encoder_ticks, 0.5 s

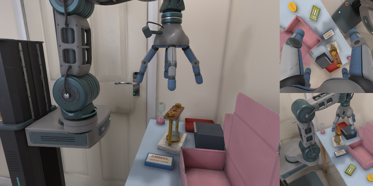R joints 60 -57 -5 95 -27 90 -65, 436 -124 318, 0 0 -100, 1 100 0, 160, tips 0 -93 158, 93 0 158, 0 93 158, -93 0 158. Torso joints 569. Base. Camera 387 -638 406, -8 96 -26, 100 8 0
2726,1405,1990,3132,1736,3070,1306,160,0,-93,158,93,0,158,0,93,158,-93,0,158,569,0,0,2048

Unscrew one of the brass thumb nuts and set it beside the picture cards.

2726,1312,1998,3200,2026,2995,1318,126,0,-70,157,72,0,157,0,72,157,-72,0,157,569,0,0,2048
